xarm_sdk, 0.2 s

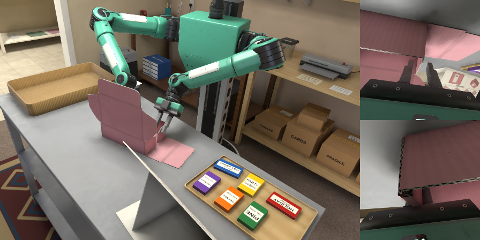R 692 -170 845, 55 -1 -83, 1 100 -1, 9. L 648 52 893, 71 0 -70, 1 100 0, 30. Base. Camera 1412 532 1528, -75 -38 -55, -49 87 6
right.set_servo_cartesian([692.1, -170.5, 844.6, -179.5, 33.7, 179.6])
right.set_gripper_position(70)
left.set_servo_cartesian([647.8, 51.6, 893.2, 179.7, 45.2, 179.3])
left.set_gripper_position(234)
base.move(0.0, 0.0, 0.0)

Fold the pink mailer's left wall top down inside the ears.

right.set_servo_cartesian([694.3, -171.9, 842.1, -179.2, 34.5, 179.5])
right.set_gripper_position(0)
left.set_servo_cartesian([641.4, 57.8, 925.0, 181.0, 44.0, 180.2])
left.set_gripper_position(180)
base.move(0.4, 0.1, 0.0)
